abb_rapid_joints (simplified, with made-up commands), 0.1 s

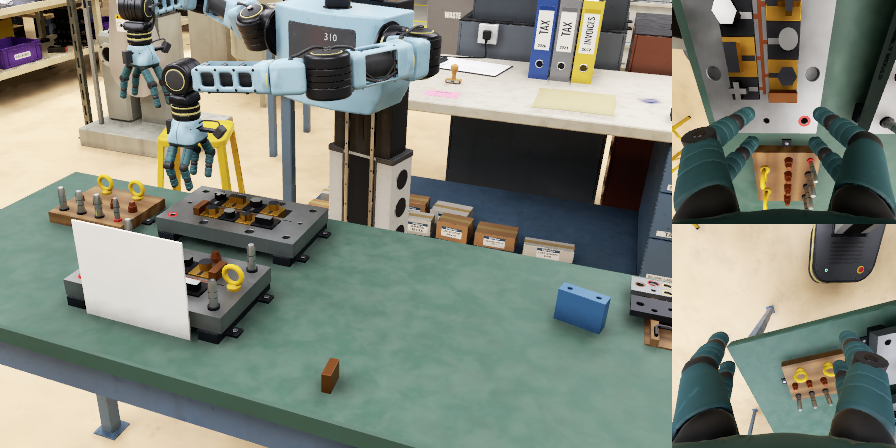R joints 64 112 -56 129 -77 91 111, 303 -421 217, 0 0 -100, 0 100 0, 112, tips 19 -66 131, 19 66 131, -19 66 131, -19 -66 131. L joints 90 -3 -95 69 -88 85 87, 465 -90 134, 0 0 -100, 97 25 0, 60, tips 19 38 131, 19 -38 131, -19 -37 131, -19 37 131. Torso joints 740. Base. Camera 1420 997 717, -73 -53 -44, -59 80 1
T_ROB_R: MoveAbsJ [63.5,111.8,-56.2,129.5,-77.3,90.7,110.6], v10, fine, tool0;
T_ROB_R: g_MoveTo 111.7;
T_ROB_R: Set_thumb [18.6,-65.9,131.1];
T_ROB_R: Set_index [18.6,65.8,131.2];
T_ROB_R: Set_middle [-18.6,65.7,131.2];
T_ROB_R: Set_ring [-18.6,-65.7,131.2];
T_ROB_L: MoveAbsJ [90.5,-3.4,-95.1,68.7,-87.8,85.1,86.6], v10, fine, tool0;
T_ROB_L: g_MoveTo 59.8;
T_ROB_L: Set_thumb [19.1,37.9,131.3];
T_ROB_L: Set_index [18.6,-38.1,131.0];
T_ROB_L: Set_middle [-18.6,-36.9,130.9];
T_ROB_L: Set_ring [-18.6,36.8,130.8];
Set_torso [740.2];
Set_base [0.0,0.0,0.0];

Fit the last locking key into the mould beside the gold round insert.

T_ROB_R: MoveAbsJ [63.4,111.3,-56.1,129.3,-77.4,90.9,110.9], v20, fine, tool0;
T_ROB_R: Set_thumb [18.6,-65.8,131.2];
T_ROB_R: Set_index [18.6,65.7,131.2];
T_ROB_L: MoveAbsJ [90.4,-3.4,-95.1,68.3,-87.7,85.1,86.2], v20, fine, tool0;
T_ROB_L: Set_thumb [19.1,37.8,131.4];
T_ROB_L: Set_index [18.6,-37.7,131.0];
T_ROB_L: Set_middle [-18.6,-37.3,131.0];
T_ROB_L: Set_ring [-18.6,37.2,130.9];
Set_base [3.5,1.1,0.0];
